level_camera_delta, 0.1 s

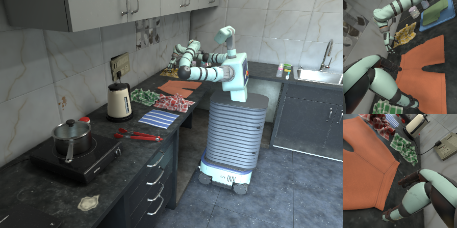R 24 666 2224, 0 100 0, -60 0 -80, 69, tips 13 0 105, 17 80 107, 3 82 105. L 146 535 1899, 0 100 -1, 36 -1 -93, 70, tips 13 1 105, 17 -80 107, 4 -82 105. Base. Camera 1597, 1 45 89, 100 -2 0

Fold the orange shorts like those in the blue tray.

R498504498500499500498t500501500i500502499m500496500 L515516534501513500498t500499499i500497499m500503500 B500500500
